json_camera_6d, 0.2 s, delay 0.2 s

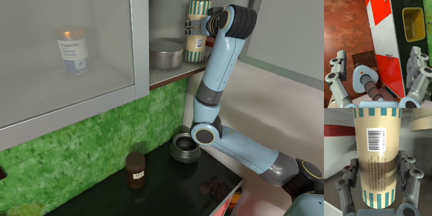R 127 -280 640, -22 -34 92, -98 11 -19, 71. L 112 470 -120, -62 61 49, -40 -78 48, 104. Camera 952, 3 -82 -57
{"right": {"position": [0.127, -0.280, 0.640], "rotation": [0.036, 0.934, 0.355, -0.975, 0.111, -0.191], "gripper": 0.071}, "left": {"position": [0.112, 0.470, -0.120], "rotation": [-0.676, -0.096, -0.730, -0.402, -0.783, 0.475], "gripper": 0.104}}

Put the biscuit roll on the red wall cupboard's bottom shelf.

{"right": {"position": [0.128, -0.274, 0.643], "rotation": [0.036, 0.934, 0.356, -0.975, 0.110, -0.191], "gripper": 0.063}, "left": {"position": [0.112, 0.470, -0.120], "rotation": [-0.676, -0.096, -0.730, -0.402, -0.783, 0.475], "gripper": 0.104}}
